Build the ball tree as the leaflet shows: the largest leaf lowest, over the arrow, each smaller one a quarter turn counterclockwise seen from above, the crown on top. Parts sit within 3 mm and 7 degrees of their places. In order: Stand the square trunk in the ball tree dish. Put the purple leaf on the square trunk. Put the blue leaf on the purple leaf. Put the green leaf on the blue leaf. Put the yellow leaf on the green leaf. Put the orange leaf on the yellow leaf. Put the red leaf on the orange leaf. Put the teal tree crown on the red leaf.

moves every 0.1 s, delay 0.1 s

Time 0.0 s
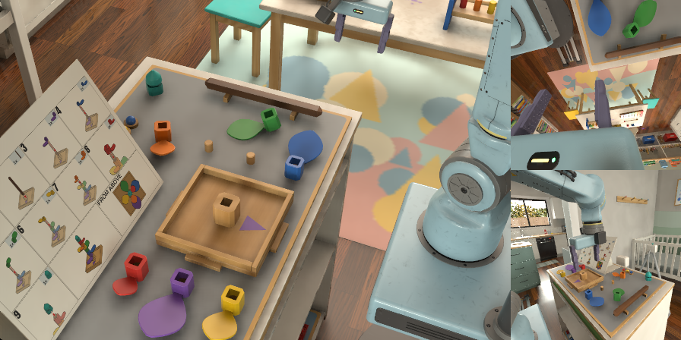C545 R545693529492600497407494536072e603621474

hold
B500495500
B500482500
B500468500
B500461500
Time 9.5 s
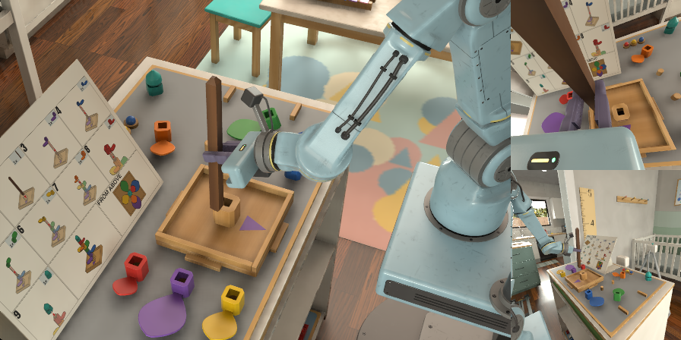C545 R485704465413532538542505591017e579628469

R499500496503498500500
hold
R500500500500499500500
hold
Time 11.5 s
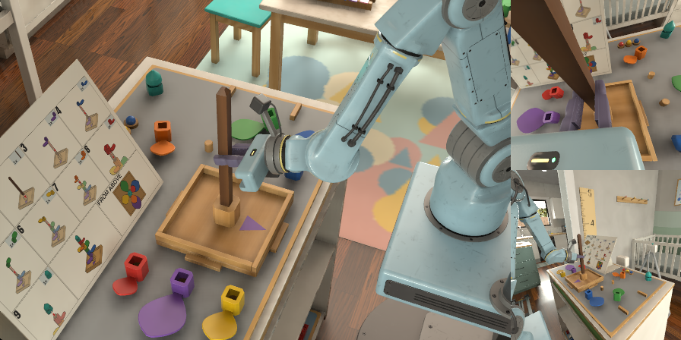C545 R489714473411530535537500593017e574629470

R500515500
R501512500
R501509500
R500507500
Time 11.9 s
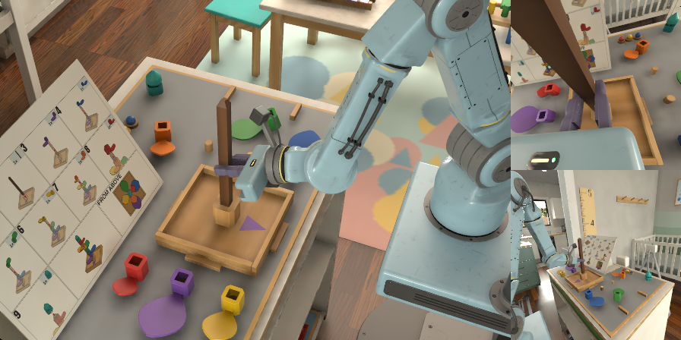C545 R489720473411530535537500593017e569632467

R500504500
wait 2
R500500500
hold
R500500500500500500500
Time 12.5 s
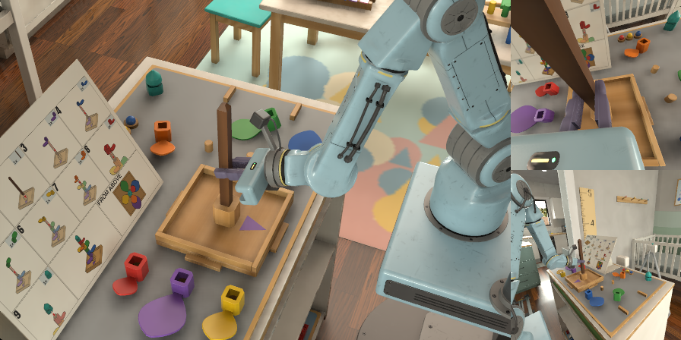C545 R488721473411530535537500593017e568633466

hold
R500500500500500500516
hold
hold
hold
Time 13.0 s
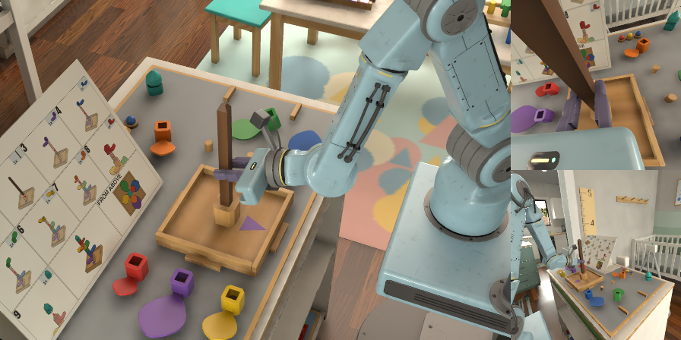C545 R489721473411530535537500593026e568633466

R502500500
R509501499
R515500497
R519497494
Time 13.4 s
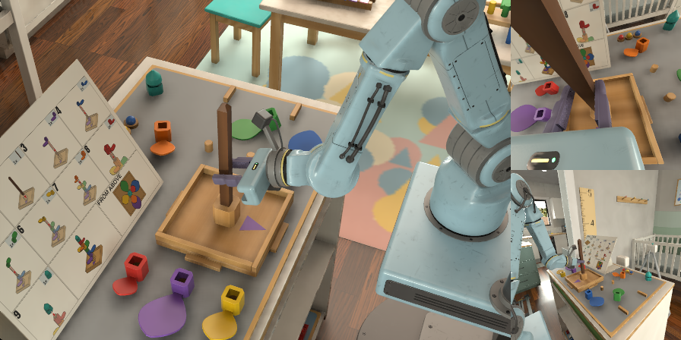C545 R490721473411530535537500593033e568632466

R520497492500501499500
R518499487499502498500
R511504482498505497522
R500511474497510495500
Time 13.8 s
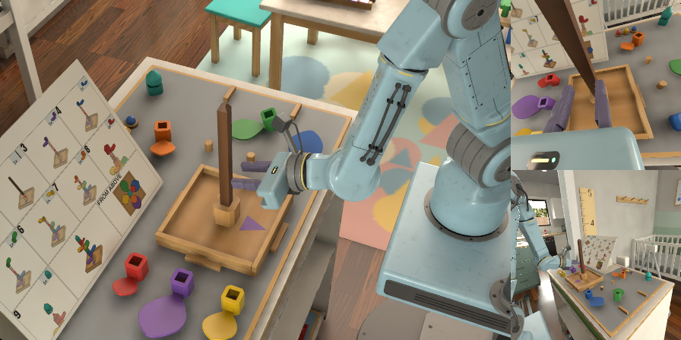C545 R498721469412531536538500592033e573630466

R491517467496514493500
R485520461495517493500
R482521460494520493500
R481520461493523492500
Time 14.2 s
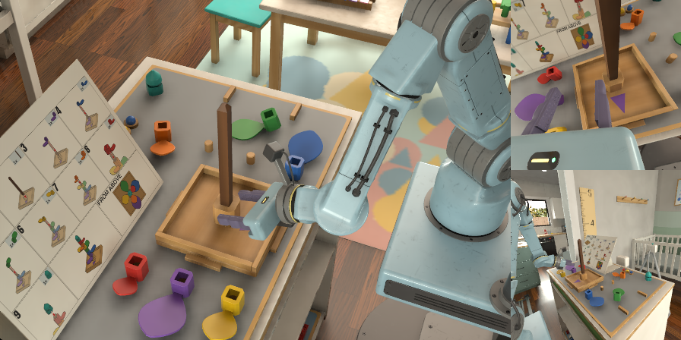C545 R496727455424541550555501583055e567636456

R480518463493525492500
R480516466494524493500
R481514470494522494500
R483511475495517496500
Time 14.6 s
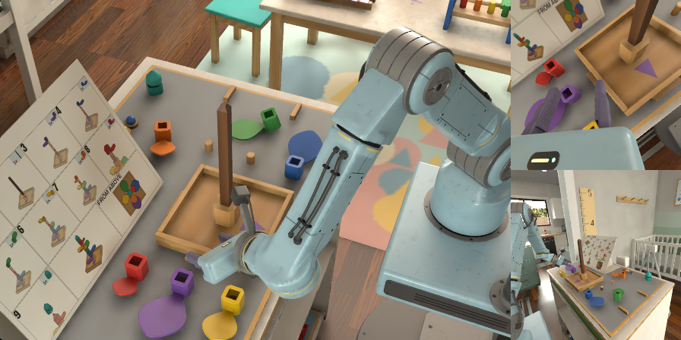C545 R487735439451554568581500558055e555650443

R487508481496511498500
R491505487497507499500
R495503492498504500500
R498502495
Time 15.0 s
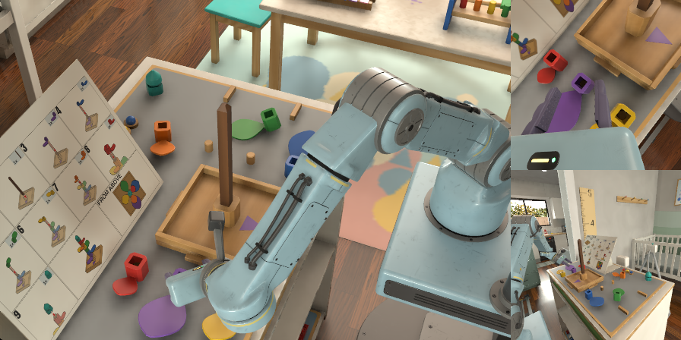C545 R481739430468561572591499541055e547660437

hold
R499500500
R499500500
hold
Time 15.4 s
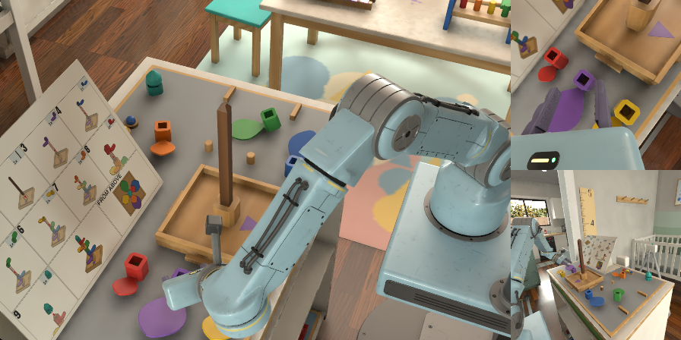C545 R481739429469561572592500540055e547662436

hold
R498505503
R496510506501501500500
R495516509502501499500
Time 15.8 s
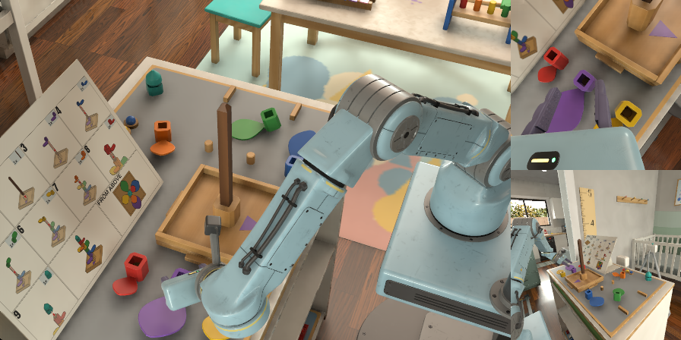C545 R480741430469561573592500540055e546662436

R494518510502501499500
R494517510
R495514508
R496510506
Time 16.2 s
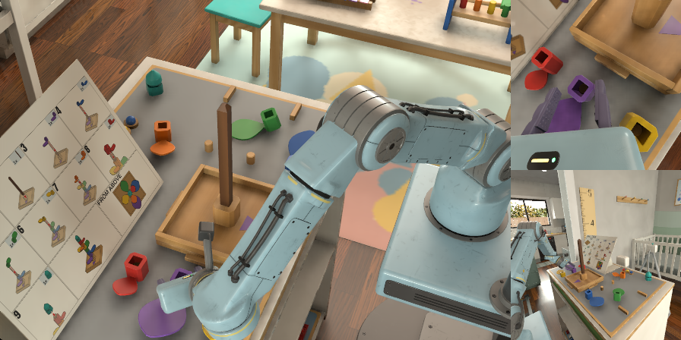C545 R477748434470560574592498538055e543667436

R496509504
R497505502
hold
hold
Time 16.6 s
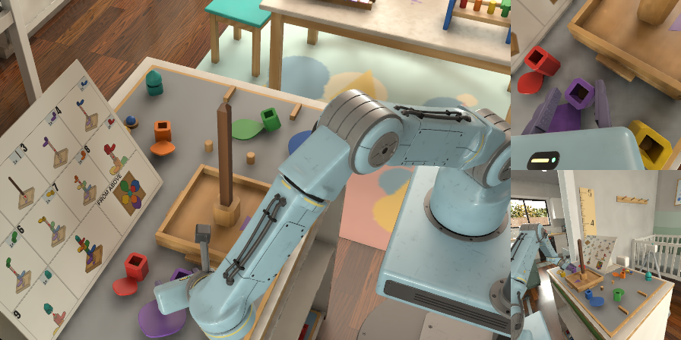C545 R476751435470560574592498539055e541669436

R500500500500500500460
R500500500500500500460
R500500500500500500460
R500500500500500500460
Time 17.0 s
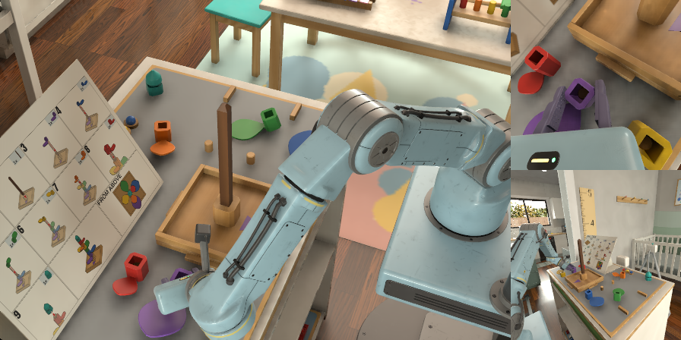C545 R476751435470560574592498539040e541669436

R500500500500500500490
R500500500500500500490
R500500500500500500490
hold
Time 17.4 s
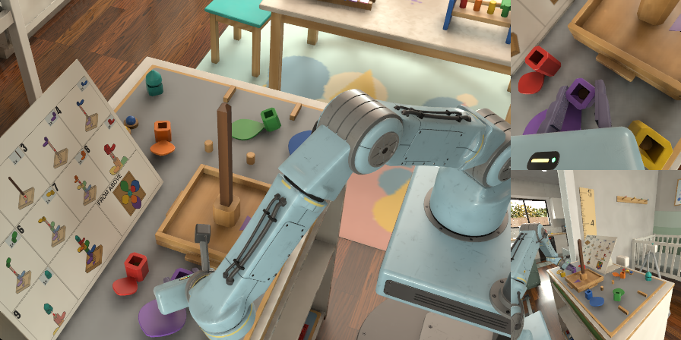C545 R476751435470560574592498539039e541669436

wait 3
R500493500
R500485500
R500479500
R500477501500498501500
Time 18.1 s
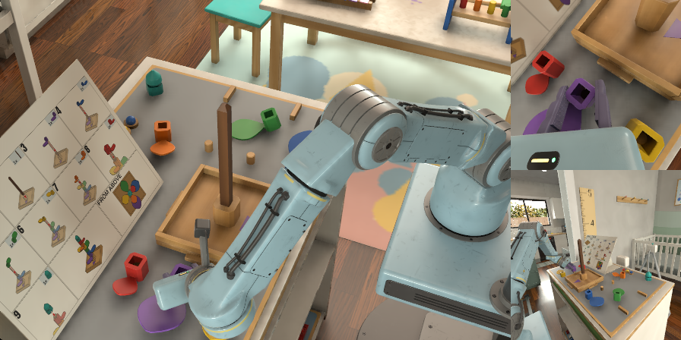C545 R476747435470560574592498539039e542667437

R498472505501492503500
R495468510502485505500e515471517
R493467513502479507500
R493468515502475508500
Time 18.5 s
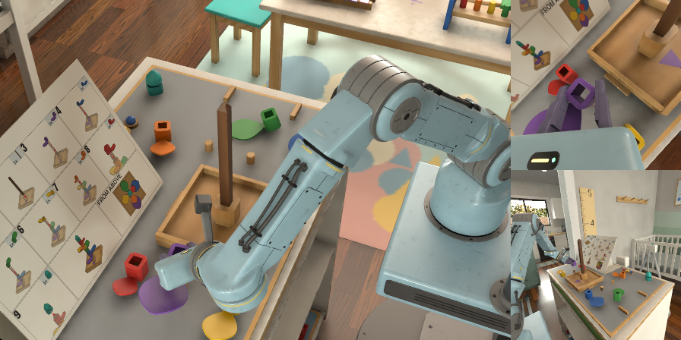C545 R474734438455556569585502553039e547657441

R497468513501472507500
R501469511500471506500
R505470509499471505500
R509470507498470504500
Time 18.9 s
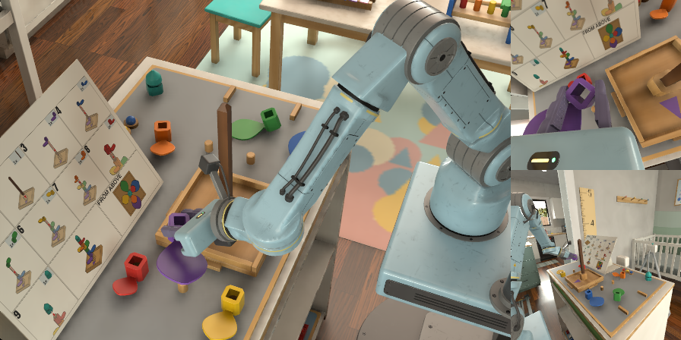C545 R474720444425549544555509583039e559642454

R513468506498470502500
R515464507499471501500
R515458509501472501500
R513453511503473500500
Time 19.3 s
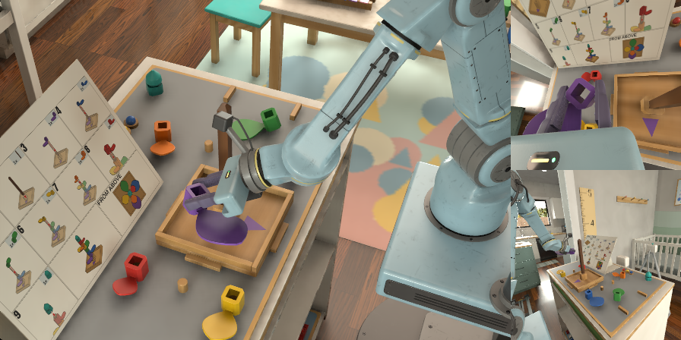C545 R479705447412546507513511599039e575629470

R511450514505476498500
R507451516506480497500
R506456514506484495500
R507462513506486493500
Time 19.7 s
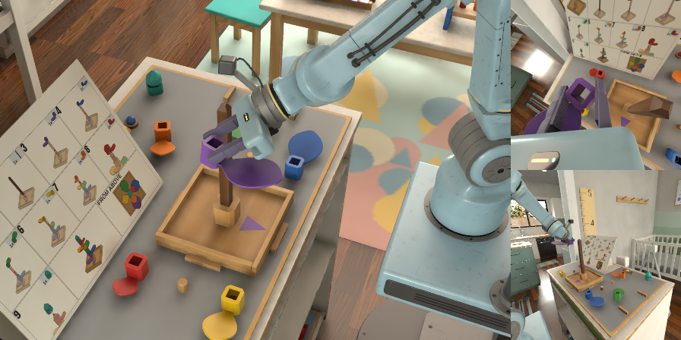C545 R484685453416550481479503598039e595622482

R508470509505488493500
R508479507503491493500
R506487503502494495500
R504492501501496497500
